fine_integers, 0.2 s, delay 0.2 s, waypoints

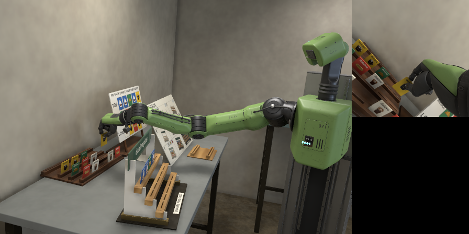R 437 -778 139, -18 -48 -86, 40 -83 39, 0, tips 21 49 121, 21 60 125, 5 35 76, -9 33 67. Base. Camera 1278 254 552, -77 -60 -23, -62 78 7
43685,-77818,13861,26062,4877,-3817,0,2063,4852,12056,2090,6036,12503,534,3453,7612,-941,3302,6726,0,0,0

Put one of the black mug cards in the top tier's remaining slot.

42592,-74850,22861,26262,4665,-4198,0,2146,5502,11745,2049,5236,12238,533,3393,7702,-917,3235,6663,3,0,-2
